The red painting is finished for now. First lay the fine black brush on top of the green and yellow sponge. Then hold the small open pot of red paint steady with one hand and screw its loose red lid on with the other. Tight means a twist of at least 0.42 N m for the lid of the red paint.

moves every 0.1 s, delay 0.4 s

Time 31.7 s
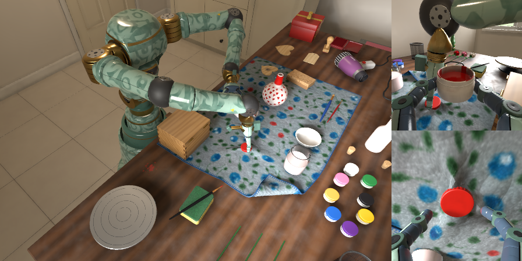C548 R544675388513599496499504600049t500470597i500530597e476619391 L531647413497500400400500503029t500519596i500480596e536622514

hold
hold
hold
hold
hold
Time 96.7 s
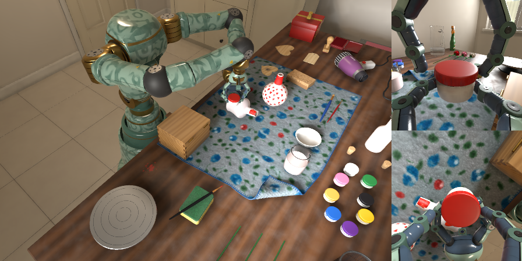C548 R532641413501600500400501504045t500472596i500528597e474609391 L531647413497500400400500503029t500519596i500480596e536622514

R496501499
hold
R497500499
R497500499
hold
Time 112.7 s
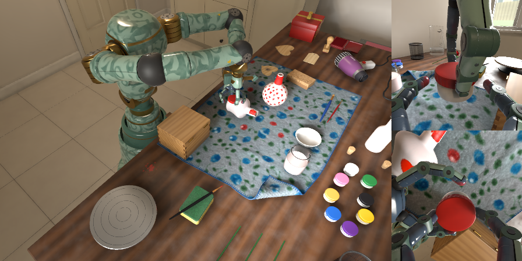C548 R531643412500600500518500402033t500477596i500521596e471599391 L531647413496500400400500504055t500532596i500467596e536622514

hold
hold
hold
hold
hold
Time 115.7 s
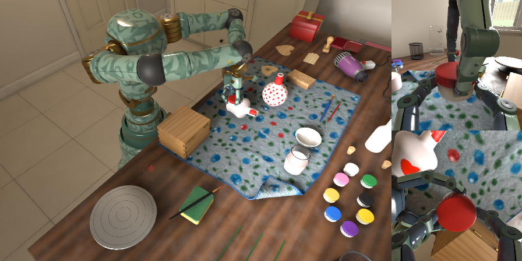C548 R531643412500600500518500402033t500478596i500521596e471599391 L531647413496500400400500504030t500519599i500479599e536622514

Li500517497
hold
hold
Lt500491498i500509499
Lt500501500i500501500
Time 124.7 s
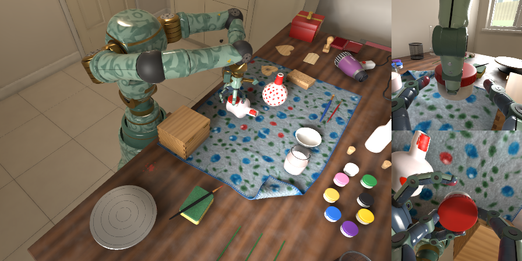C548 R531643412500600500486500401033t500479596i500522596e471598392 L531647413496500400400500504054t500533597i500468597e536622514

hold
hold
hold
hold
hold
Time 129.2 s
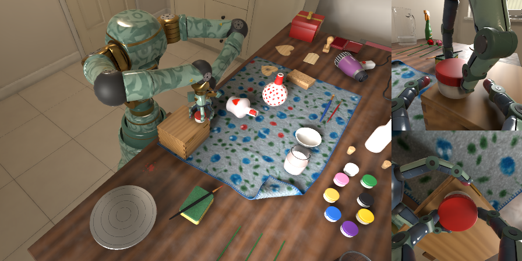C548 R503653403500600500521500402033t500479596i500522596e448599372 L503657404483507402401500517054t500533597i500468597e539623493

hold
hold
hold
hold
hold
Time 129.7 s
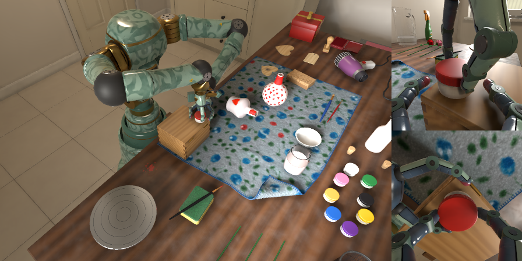C548 R503653403500600500521500402033t500479596i500522596e448599372 L503657404483507402401500517054t500533597i500468597e539623493

hold
hold
R499501501 Lt500496500i500505500
R499503501
R499504501 Li500505500
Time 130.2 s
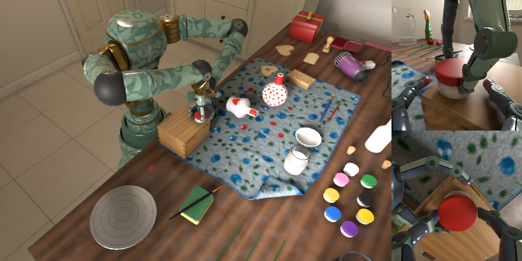C548 R503653403500600500521500402033t500479596i500522596e448599372 L503657404483507402401500517054t500533597i500468597e539623493

R499504501 Lt500498500i500505500
Li500505500
Lt500502500i500505500
Lt500504500i500505500
Lt500503500i500505500
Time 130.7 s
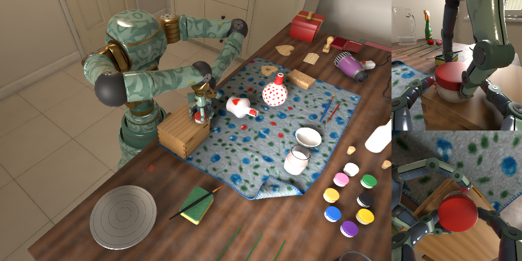C548 R503654403501600500521500402033t500479596i500523596e449600372 L503657404483507402401500517045t500529597i500473597e539623493

Lt500499500i500501500
Lt500489499i500513497
Lt500478495i500528488
Lt500470489i500538476
Lt500475488i500538473
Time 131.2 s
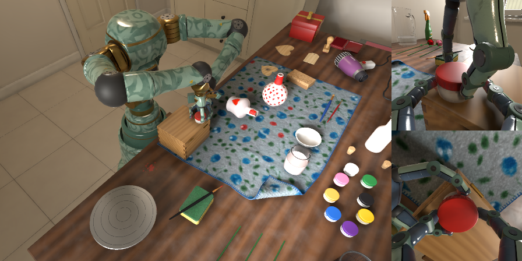C548 R503654403500600500521500402033t500479596i500523596e449600372 L503657404483507402401500517042t500531597i500478597e539623493

Lt500472486i500540471
hold
L499499501i500541470
hold
hold
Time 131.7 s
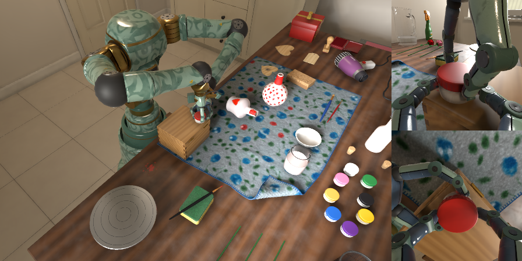C548 R503654403500600500521500402033t500479596i500522596e449600372 L503657404484507402401500517028t500520595i500481596e539623493

R500503500
R500504500
R499505500
R499505500 L498499501
R499506500
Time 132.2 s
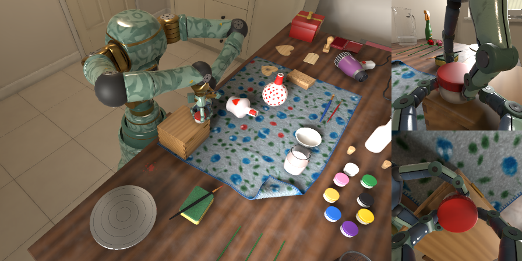C548 R503654403500600500521500402033t500479596i500522596e449600372 L503657404483507402401500517028t500520595i500481596e539623493

R499507500 L499500501
R499507500
hold
hold
R499499500t500528486i500463475
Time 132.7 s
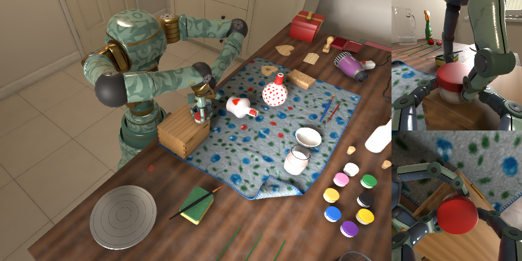C548 R503656403500600500521500402030t500479596i500520595e449601372 L503657404483507402401501517028t500521595i500482596e539623493

hold
hold
hold
hold
hold
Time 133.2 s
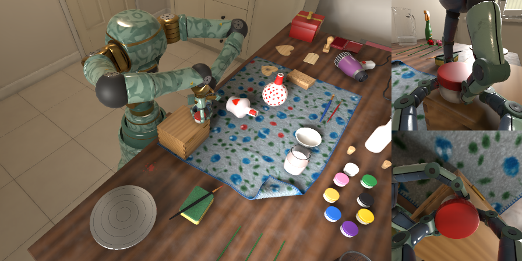C548 R503656403500600500521500402028t500480595i500519595e449601372 L503657404483507402401500517028t500521595i500482596e539623493

hold
hold
Rt500527487i500464477
Rt500514496i500480493
Rt500499500i500500501
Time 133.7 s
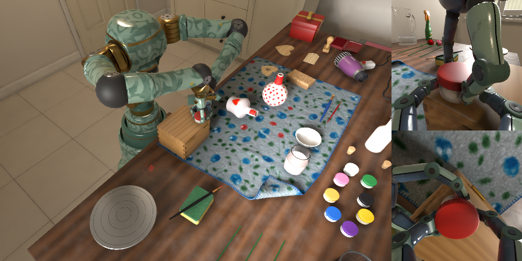C548 R503656403500600500521500402028t500480595i500519595e449601372 L503657404483507402401500517028t500521595i500482596e539623493

Rt500498500i500502500
Rt500497500i500503500
Rt500496500i500505500
Rt500496501i500505501
R499499501
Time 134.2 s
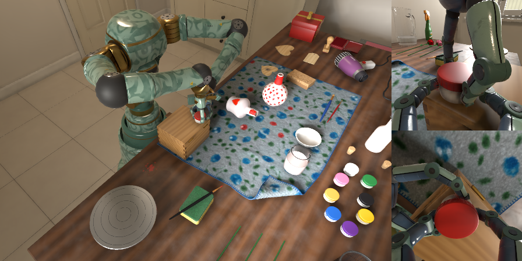C548 R503656403500600500521500402033t500477596i500521596e449601372 L503657404483507402401500517028t500521595i500482596e539623493

hold
hold
hold
hold
hold
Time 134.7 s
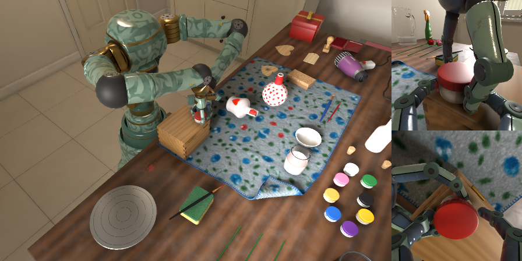C548 R503656403500600500521500402043t500472597i500526596e449601372 L503657404483507402401500517028t500521595i500482596e539623493

hold
hold
hold
hold
R499496500499500500500
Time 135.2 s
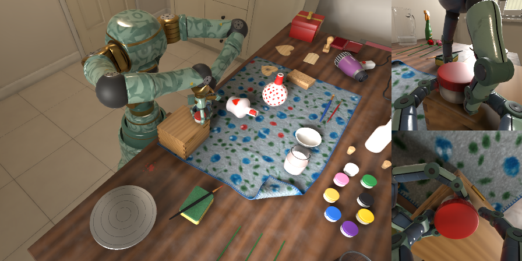C548 R503656403500600500521500402043t500472597i500527596e449601372 L503657404483507402401500517028t500521595i500482596e539623493

R498493501
R498492501
R499494501499501501500
R499496500
R499498501500500500500
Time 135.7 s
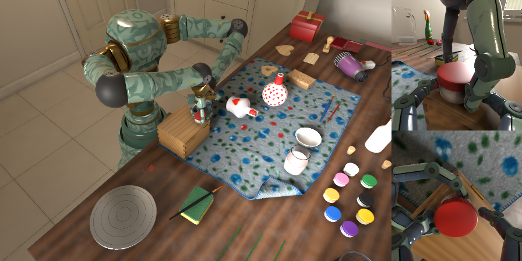C548 R503655403500600499521499402043t500472597i500527596e449600372 L503657404483507402401500517028t500521595i500482596e539623493

hold
hold
Rt500501500i500499501
R499499500t500505500i500495501
R499498500i500495500
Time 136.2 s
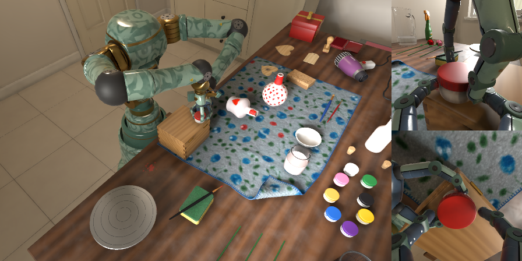C548 R503653403500600499521499402043t500472597i500527596e449600373 L503657404483507402401500517028t500521595i500482596e539623493

Rt500505500i500495500
Rt500502499i500498499
Rt500506499i500491498
hold
hold
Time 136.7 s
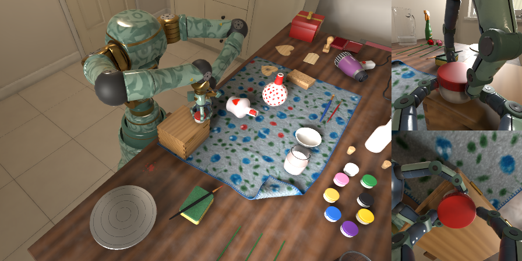C548 R503653403500600499521499402037t500476597i500524597e449599372 L503657404483507402401500517028t500521595i500482596e539623493

hold
hold
hold
hold
hold
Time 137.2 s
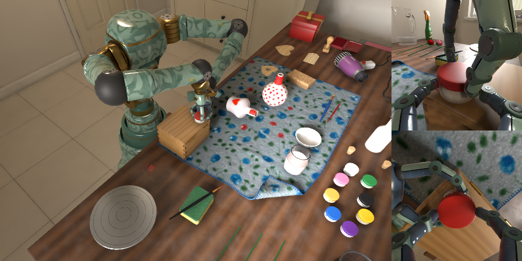C548 R503653403500600499521499402036t500477597i500523597e449599372 L503657404483507402401500517028t500521595i500482596e539623493

hold
hold
R499498501
hold
hold
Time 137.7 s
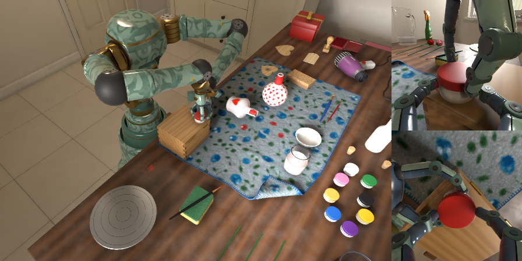C548 R503653403500600499521499402036t500477597i500523597e449599372 L503657404483507402401500517028t500521595i500482596e539623493

hold
hold
R499498500
hold
hold
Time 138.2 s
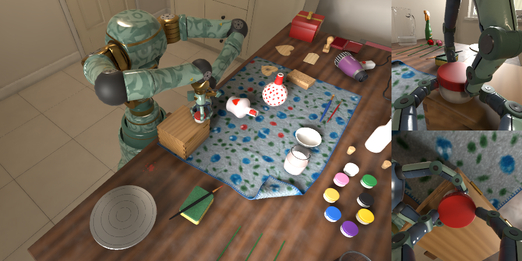C548 R503653403500600499521499402036t500477597i500523597e449599373 L503657404483507402401500517028t500521595i500482596e539623493

hold
hold
hold
R499498501
R499497501
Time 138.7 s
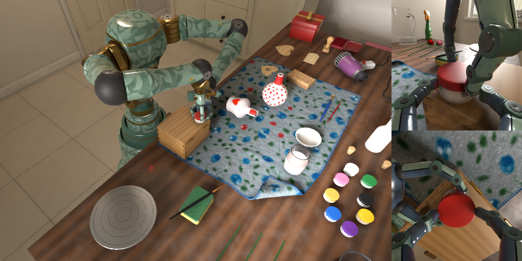C548 R503653403500600499521499402036t500476597i500523597e449599373 L503657404483507402401500517028t500521595i500482596e539623493

hold
hold
Rt500506499i500492499
hold
Rt500506499i500493499
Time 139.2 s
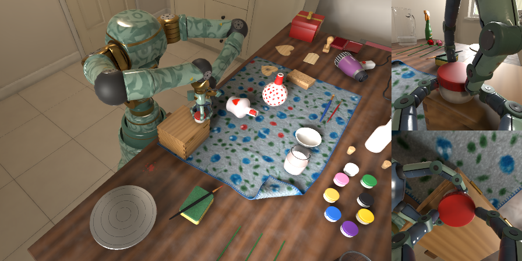C548 R503652403500600499521499402035t500477597i500523597e449599373 L503657404483507402401500517028t500521595i500482596e539623493

R499501500
Lt500473487i500540468
hold
R499499500
hold
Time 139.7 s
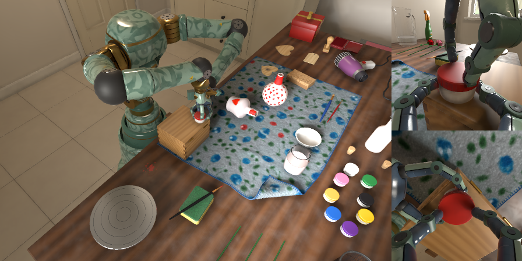C548 R503652403500600499521499402028t500481596i500520596e449599373 L503657404483507402401500517028t500521595i500482596e539623493

R499500501
R499500501
hold
Rt500501499i500495499
Rt500499500i500499500
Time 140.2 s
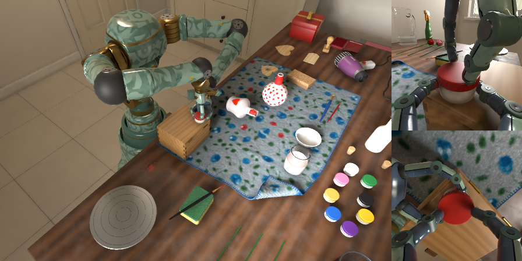C548 R503651403500600499521499402027t500481596i500519596e448599373 L503657404483507402401500517028t500521595i500482596e539623493

Rt500497500i500502500
Rt500496501i500503501
Rt500496501
Rt500496501i500503501
Ri500503500
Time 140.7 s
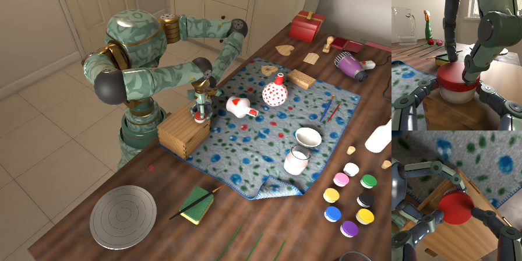C548 R503651403500600499521499402028t500481596i500519596e449599373 L503657404483507402401500517028t500521595i500482596e539623493

Rt500500499
Rt500501500i500503500
Ri500501500
R499501500t500501500i500499500
R499502500
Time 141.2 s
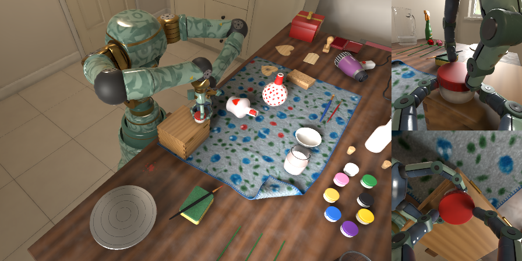C548 R503652403500600499521499402035t500476597i500522597e449599373 L503657404483507402401500517028t500521595i500482596e539623493

R499502501
R499502501
Rt500503500i500496500
Rt500507499i500488498
Rt500508498
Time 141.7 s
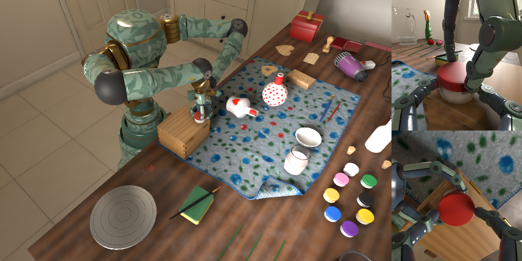C548 R503652403500600499521499402035t500477596i500523597e449599373 L503657404483507402401500517028t500521595i500482596e539623493

hold
hold
Rt500510498i500483496
Rt500511498i500482495
R499501500t500507499i500489497
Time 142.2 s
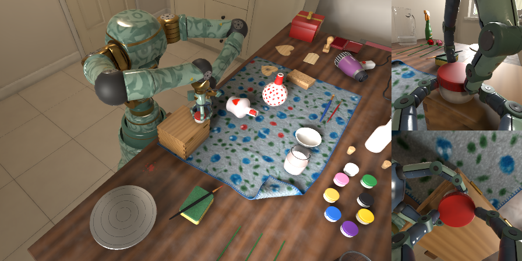C548 R503652403500600499521499402034t500477596i500523597e449599373 L503657404483507402401500517028t500521595i500482596e539623493

Ri500490498
R499504500t500507499
hold
R498504500
R499505500
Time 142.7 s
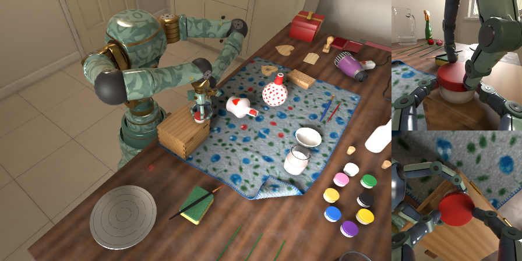C548 R503652403500600499521499402031t500478596i500520596e449599373 L503657404483507402401500517028t500521595i500482596e539623493

hold
hold
R498506500
R498508500
R499508500
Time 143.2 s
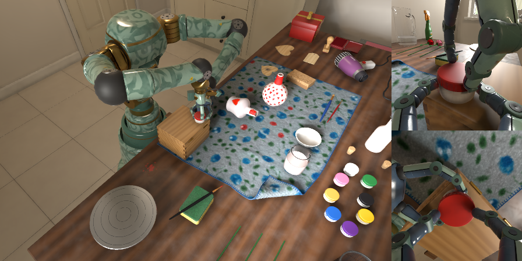C548 R503652403500600498521499402031t500478596i500520595e449599373 L503658404483507402401500517028t500521595i500482596e539623493

R499508500t500509498i500490499
Rt500510498i500488500
Rt500512497i500487499
Rt500513497i500485499
Rt500514497i500483498
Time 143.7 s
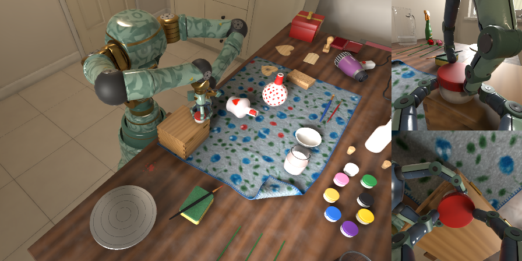C548 R503653403500600498521498402032t500477596i500520594e449600373 L503658404483507402401500517028t500521595i500482596e539623493

Rt500515496i500482497
Rt500516495i500480496
R498508501t500517495i500479495
R498510501t500518494i500477494
R499511500t500519494i500476493
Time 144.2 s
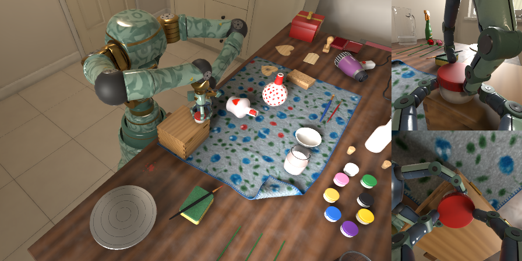C548 R503653403500600498520498402032t500477596i500520594e449600373 L503658404483507402401500517028t500521595i500482596e539623493

R499512500t500520494i500474493
Rt500521493i500473493
R498512500t500522492i500472492
Rt500523492i500471491
Rt500524491i500470490
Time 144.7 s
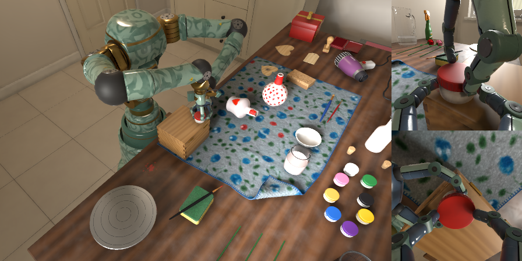C548 R503653403501600498520498402032t500477596i500520592e449600373 L503658404484507402401500517028t500521595i500482596e539623493

Rt500525490i500469489
Rt500526490i500468488
Rt500527489i500467487
R498512501501500501500t500528488i500466486
R498512501501505501500t500529487i500465484
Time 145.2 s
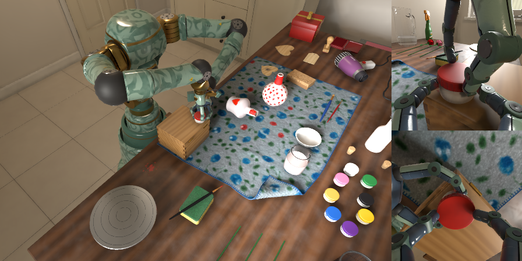C548 R503653403501600498520498402032t500478595i500520592e449600372 L503658404484507402401500517028t500521595i500482596e539623493

R498512500501510501500t500529486i500464483
R498512500501512501500t500530486i500463482
R497512500501512501500
R497512500502513501500
R496512500502513501500
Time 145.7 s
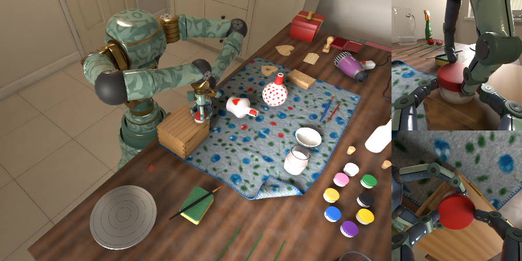C548 R503653403501600497514497401032t500478595i500521592e449600373 L503658404483507402401500517028t500521595i500482596e539623493

R496512500501509501500
hold
hold
hold
hold
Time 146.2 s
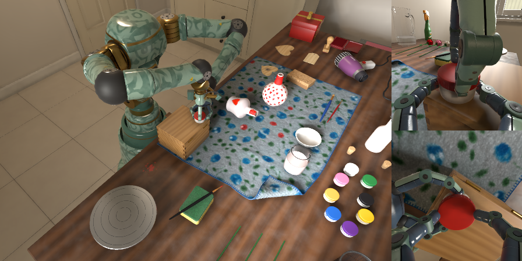C548 R503653404501600498495498400032t500478595i500521592e449599373 L503657404483507402402500517028t500521595i500482596e539624493

R497512500501504501500
R497512499501507501500
R496512499502509501500
R496512500502509501500
hold
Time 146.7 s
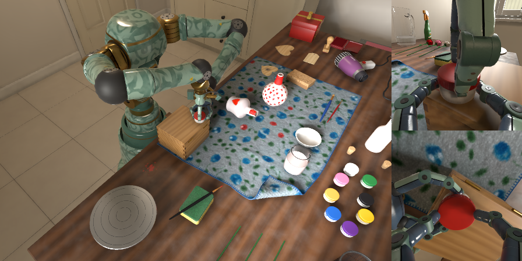C548 R503653404500600497494497400032t500478595i500521592e449599373 L503657404482507402402500518028t500521595i500482596e539624493

hold
hold
hold
Lt500473488i500540466
hold
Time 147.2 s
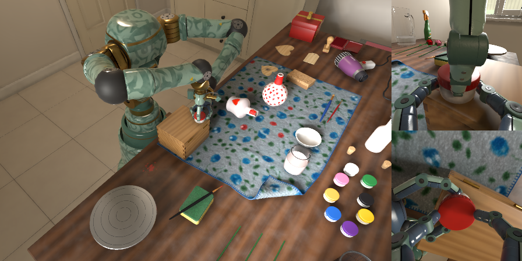C548 R503653403500600497485498401032t500478595i500521592e449599373 L503657404482507402402500518028t500521595i500482597e539623493

hold
R496512500501505501500
R496512500501508500500e500502499
R496512500502509500500
R496512500502509501500
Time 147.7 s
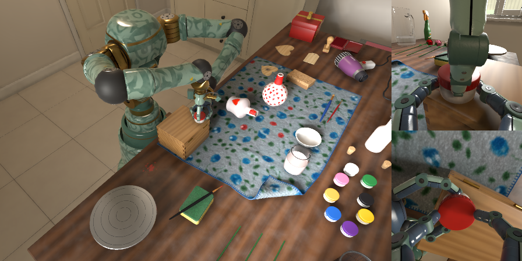C548 R503653403500600497485497401032t500478595i500521592e449599373 L503657404482507402402500518028t500521595i500482597e539623493

hold
hold
hold
hold
hold
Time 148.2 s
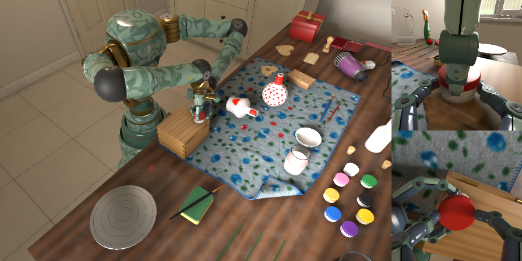C548 R503653403501600497475497403032t500478595i500521592e449598373 L503657404482507402402500518029t500522595i500482597e539623493

hold
R497511500t500517495i500478495
R497510500t500501500i500499501
R497508500t500498500i500501501
R498506500t500496500i500503502
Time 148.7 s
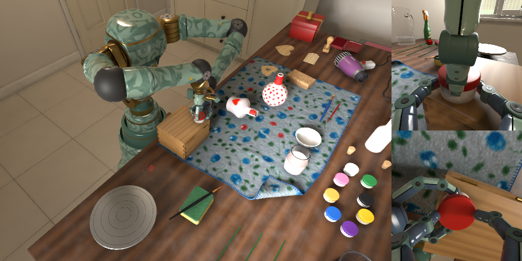C548 R503653403500600497475497403032t500478595i500521592e449598373 L503657404482507402402500518029t500522595i500482597e539623493

R500502500501502500500i500503502
R500497500 Lt500470488i500537468
hold
R499498501t500499501i500501502 Lt500469486i500537469
Rt500498501i500502503 Li500536471
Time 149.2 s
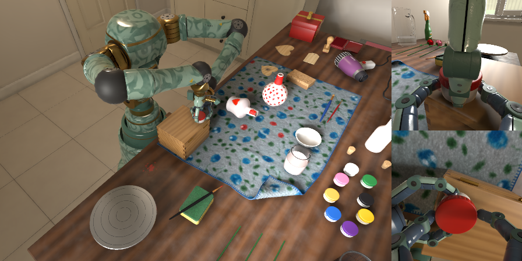C548 R502655403499600498473498404040t500474595i500525593e449599373 L503657404483507402401500517028t500523596i500484595e539623493

Ri500502503
hold
Ri500501501
hold
hold
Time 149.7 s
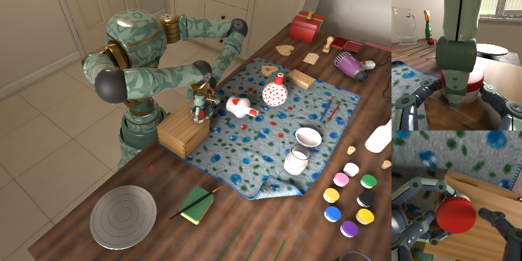C548 R503654403500600499472498404045t500472596i500527596e449598373 L503657404483507402401500517028t500524596i500485595e539623493

R498500501t500505500i500495500 Lt500482495i500522489
R497500502 Lt500499500i500501500
Rt500505500i500495500 Lt500502500i500498500
Rt500505500i500495500 Lt500504500i500497500
Rt500501500i500499500 Lt500510500i500487501
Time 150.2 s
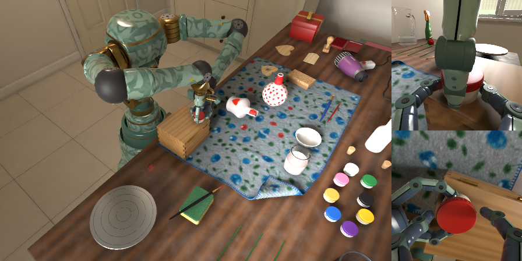C548 R502654403500600499472498404044t500473596i500527597e449598373 L503657404483507402401500517029t500524596i500485595e539623493

Rt500512497i500481495 Lt500512500i500483501
Rt500524491i500465484 Lt500506500i500487501
Rt500531484i500458473 Lt500501500
Ri500460475 Lt500498500
Rt500531483i500459473 Li500499500
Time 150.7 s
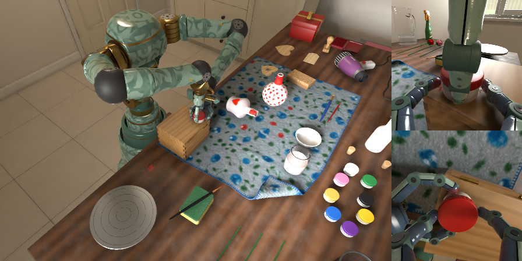C548 R502654404500600499472498404037t500477596i500525597e449598373 L503658404483507402401500517045t500532596i500476596e539623493

Rt500531484
hold
hold
L499499504
L500498510
